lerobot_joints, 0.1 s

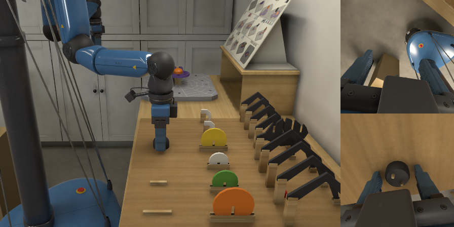R joints 57 -2 97 0 -96 -34, 267 -505 29, 0 1 -100, -39 -92 0, 66. L joints 47 -10 123 0 -112 -47, 270 420 126, 0 1 -100, 0 -100 -1, 94. Torso joints 760. Base. Camera -43 -1306 470, 36 85 -38, 92 -39 1
{"right_j1.pos": 57.2, "right_j2.pos": -1.7, "right_j3.pos": 96.9, "right_j4.pos": 0.1, "right_j5.pos": -95.6, "right_j6.pos": -34.0, "right_grip.pos": 70, "left_j1.pos": 47.0, "left_j2.pos": -10.5, "left_j3.pos": 123.2, "left_j4.pos": -0.1, "left_j5.pos": -112.3, "left_j6.pos": -47.1, "left_grip.pos": 100, "t1.pos": 760.3, "forward.pos": 0.0, "left.pos": 0.0, "turn_left.pos": 0.0}

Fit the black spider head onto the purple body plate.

{"right_j1.pos": 57.2, "right_j2.pos": -1.8, "right_j3.pos": 96.2, "right_j4.pos": 0.1, "right_j5.pos": -94.6, "right_j6.pos": -34.0, "right_grip.pos": 70, "left_j1.pos": 47.0, "left_j2.pos": -10.5, "left_j3.pos": 123.2, "left_j4.pos": -0.1, "left_j5.pos": -112.3, "left_j6.pos": -47.1, "left_grip.pos": 100, "t1.pos": 760.3, "forward.pos": 0.0, "left.pos": 0.1, "turn_left.pos": 0.0}
